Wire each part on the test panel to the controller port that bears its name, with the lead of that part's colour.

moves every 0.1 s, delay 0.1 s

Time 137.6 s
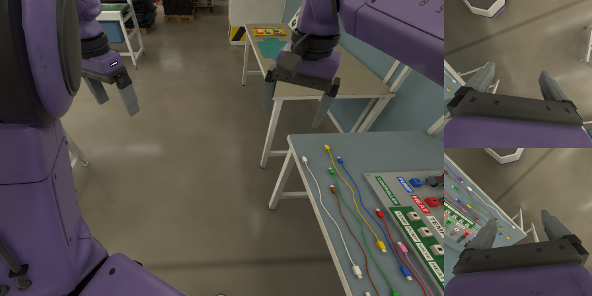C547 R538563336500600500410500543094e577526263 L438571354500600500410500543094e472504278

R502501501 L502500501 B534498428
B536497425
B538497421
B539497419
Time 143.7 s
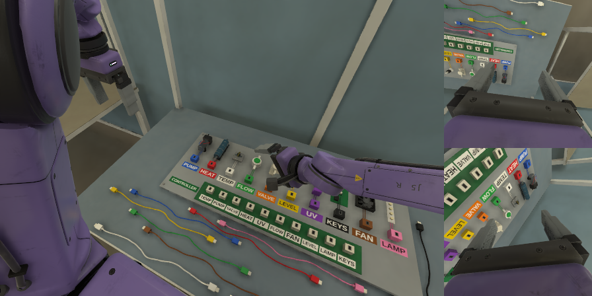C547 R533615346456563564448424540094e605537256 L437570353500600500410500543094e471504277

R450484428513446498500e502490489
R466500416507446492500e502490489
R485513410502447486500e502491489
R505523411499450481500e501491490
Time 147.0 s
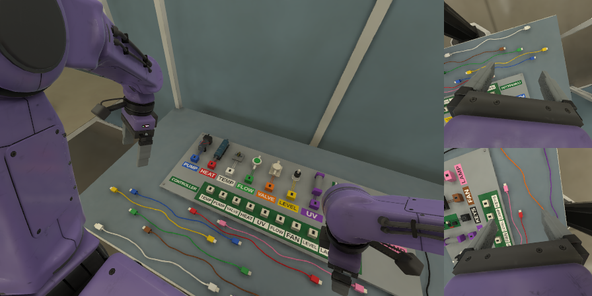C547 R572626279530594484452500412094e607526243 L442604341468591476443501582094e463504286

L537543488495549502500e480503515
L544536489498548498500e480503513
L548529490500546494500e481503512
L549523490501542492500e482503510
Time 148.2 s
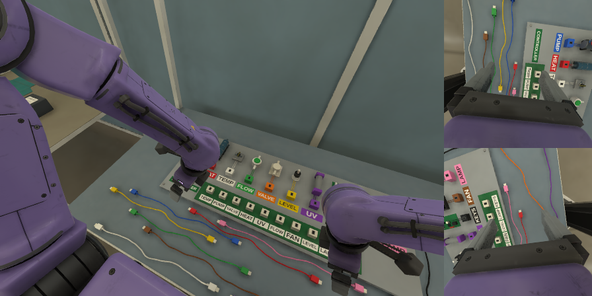C547 R572626279530594484452500412094e607526243 L475626332470594516549500587094e449507295

hold
R499507500497500495460 L500506500501500501460
R498515501494500491460 L500512500502500503460
R498523502491500486462 L500518500502500504462
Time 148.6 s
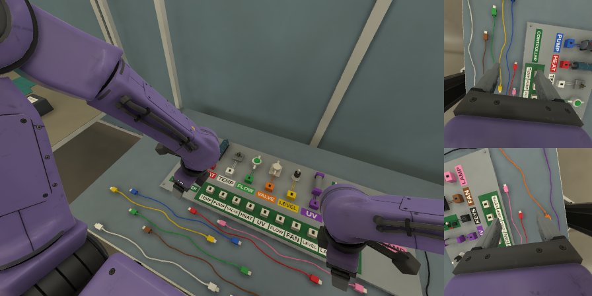C547 R572627280533593482452500413058e606526244 L475627333469594517548500588059e450507296

R497527503490500483500e458512548 L501521501502500504500
R497530503490500482500e454519549 L501524500502500504500
R496531502490500482500e452525547 L501526500503500504500
R497533501490500482500e451531543 L501526500503500504500
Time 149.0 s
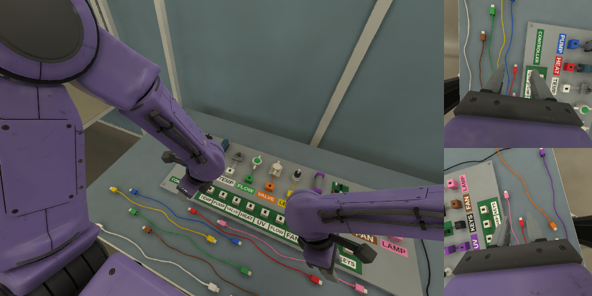C547 R571637280551581471451500413036e592530260 L475635332464591519548500588053e461510298

R497535501490499482500e451538539 L501524500502500503500
R498538501490499482500e456547534 L500522500502500503500
R498538502491500483500e465556529 L500519500
R498535501492500485500e478555521 L500517499501500502500
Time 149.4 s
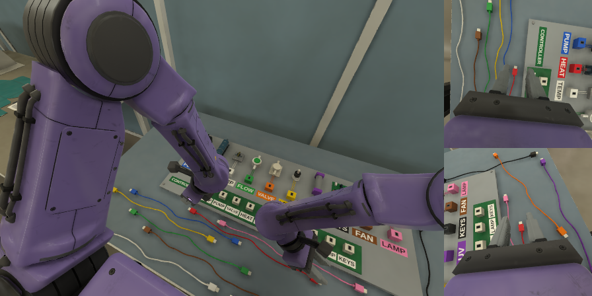C547 R570650281568563462451500413036e574543275 L475644332460589522548500588036e473515302

R498529501494500489500e486549514 L500513499
R499518500496499493500e493531507 L500508499
L500503500
hold
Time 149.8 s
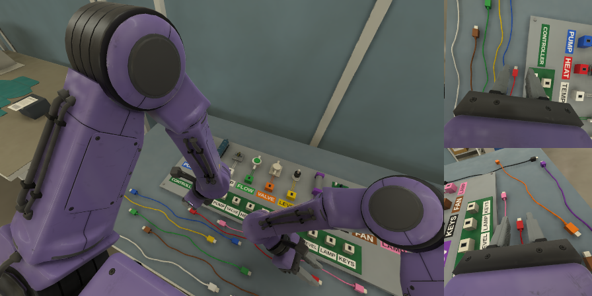C547 R569660281576550458451499413036e567561281 L475648332459588522548500588036e479519303

hold
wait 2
R500500500
hold
hold
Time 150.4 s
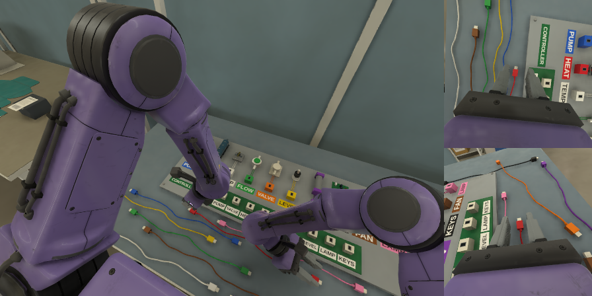C547 R570660281576550458452500412036e567562281 L475648332459588522548500588036e479519304

R503508498500498500490e508508500
R505515497501496500500e511518501
R506518497501496500500e515520500
R504516498501497500500e511520500
R502512499e509514499
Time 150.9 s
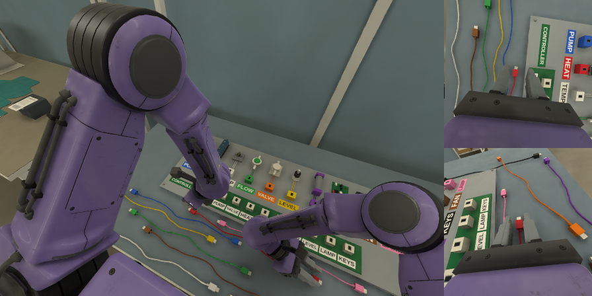C547 R571664280577550461455500411026e570567281 L475648332459588522548500588036e479519304

R500508500e505512500
Re505506499
R500502500
hold
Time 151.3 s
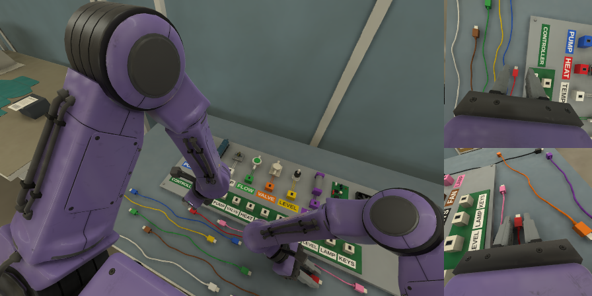C547 R571667280578550462456500410026e573571281 L475648332459588522548500588036e479519304

R500502500500500501474
hold
hold
hold
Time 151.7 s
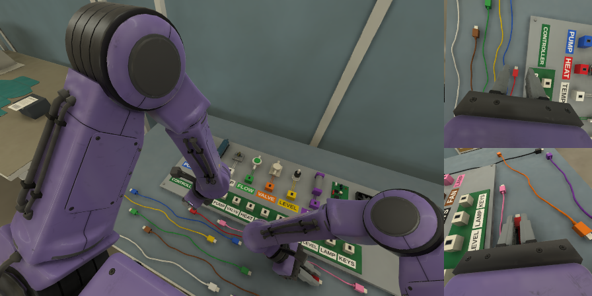C547 R571667280578550462456500410015e573571281 L475648332459588522548500588036e479519304

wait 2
R498495501503500505500
R496489502505500510500
R496488503505500509500 Le488502511
R498493501 Le473505522
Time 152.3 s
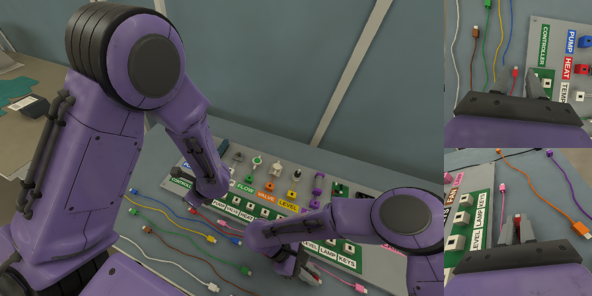C547 R571665280575555464456500410015e576568280 L475648332459588522548500588036e479519303

Le461509530
L499501501e457513531
Le456517530
Le456521528
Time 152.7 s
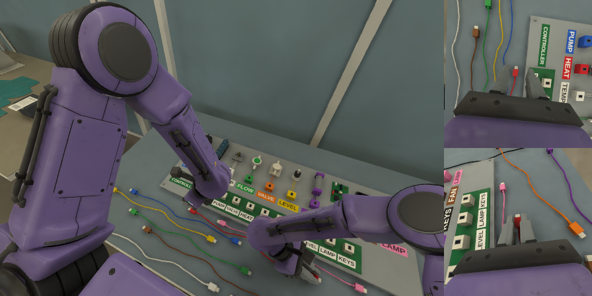C547 R570664281573559465456500410015e578566280 L475648332459588522548500588036e467522312

Le456525526
Le456529524
R499498500501500502500 L500501500501500501500e465530521
R496491502504500508500 L501504500504500505500e495523515
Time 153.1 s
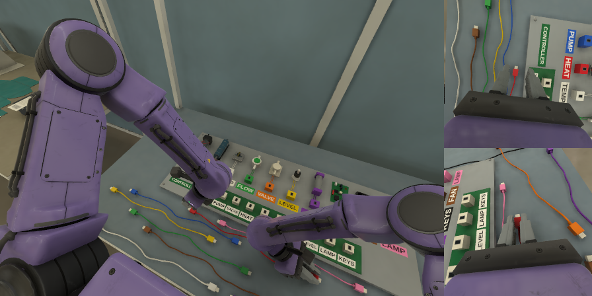C547 R570664281573559465456500410015e578566280 L475648332459588522548500588036e450530322

R494483503507500515500 L502508499506500510500
R494481503509500519500 L504511498508500515500
R495482503510500520500e546481476 L505513497510500517500
R494485503510500520500 L504515497510500518500
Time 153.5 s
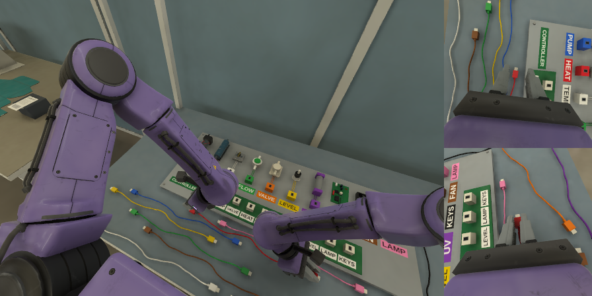C547 R568659282563571469456500410015e588559276 L476651332450582527548500588036e456537326

R494487503510500520500 L503515498510500517500
R494489503510500520500 L503515498510500517500
R495490502510500520500 L504514498510500516500e552531487
R495491502510500520500e543505462 L504512497509500515500e541531489
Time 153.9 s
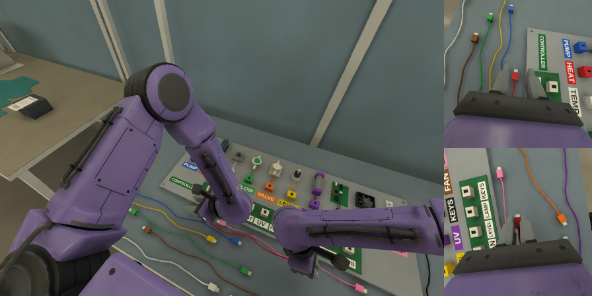C547 R566654283543588480457500410015e604555266 L477656332433565536548500588036e479545323

R495491502510500521500 L504509498507500511500e526527493
R495491503510500520500 L502506499504500507500e513517497
R495492503510500519500
R495493502508501517500
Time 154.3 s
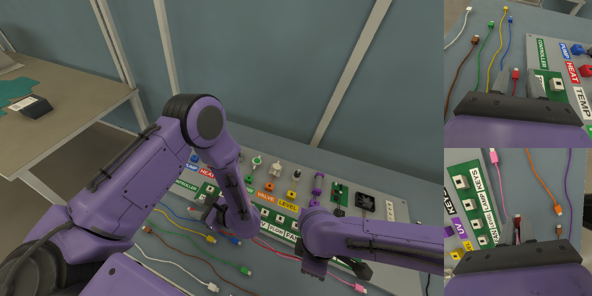C547 R564651284518598491457500410015e619558252 L478660331424550542548500588036e490554321

R496495501507500513500
R498496501504500508500
hold
hold
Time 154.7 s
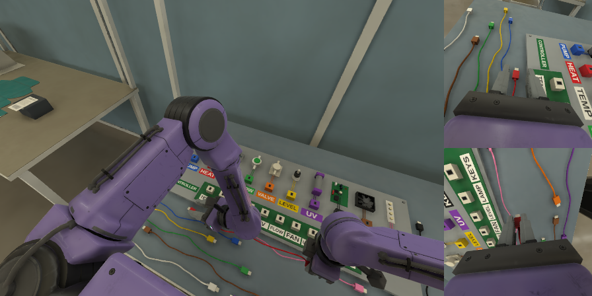C547 R563649284501600500456500410015e626561241 L478660331424549542548500588036e491555321

hold
hold
hold
hold
L495507502500500500490
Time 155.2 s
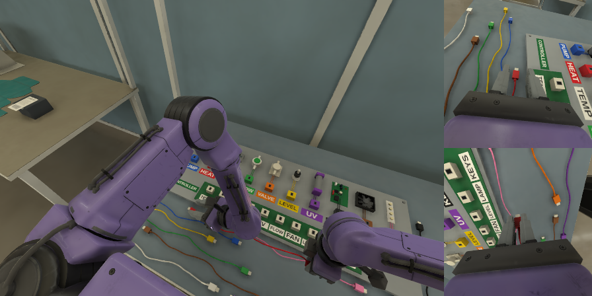C547 R563648284500600500456500410015e626561240 L478660331424550542548500588036e491555321

L491514504
L490518504499501499500
L493516502
L496512501
